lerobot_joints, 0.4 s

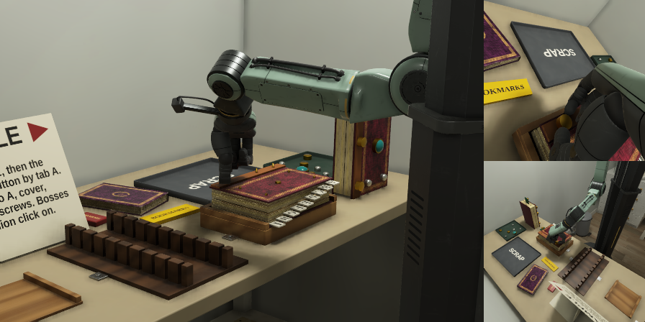R joints -53 0 94 -34 -80 69, 433 289 89, 0 -1 -100, 97 -25 0, 11, tips 22 35 129, 23 78 130, 8 52 89, -13 49 79. Torso joints 825. Base. Camera -1068 545 535, 95 -18 -26, -18 -98 1
{"j1.pos": -52.7, "j2.pos": -0.1, "j3.pos": 94.3, "j4.pos": -34.3, "j5.pos": -80.2, "j6.pos": 68.7, "grip.pos": 10, "thumb_x.pos": 21.8, "thumb_y.pos": 34.6, "thumb_z.pos": 129.0, "index_x.pos": 23.3, "index_y.pos": 78.1, "index_z.pos": 130.1, "middle_x.pos": 8.4, "middle_y.pos": 52.0, "middle_z.pos": 88.8, "ring_x.pos": -13.3, "ring_y.pos": 48.7, "ring_z.pos": 79.4, "t1.pos": 824.5, "forward.pos": 0.0, "left.pos": 0.0, "turn_left.pos": 0.0}

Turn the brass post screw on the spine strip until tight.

{"j1.pos": -44.7, "j2.pos": -5.8, "j3.pos": 100.2, "j4.pos": -19.9, "j5.pos": -62.6, "j6.pos": 34.3, "grip.pos": 10, "thumb_x.pos": 21.8, "thumb_y.pos": 34.7, "thumb_z.pos": 129.1, "index_x.pos": 22.8, "index_y.pos": 78.0, "index_z.pos": 129.9, "middle_x.pos": 7.9, "middle_y.pos": 52.0, "middle_z.pos": 89.4, "ring_x.pos": -13.3, "ring_y.pos": 48.7, "ring_z.pos": 79.5, "t1.pos": 824.5, "forward.pos": 0.1, "left.pos": 0.0, "turn_left.pos": 0.0}
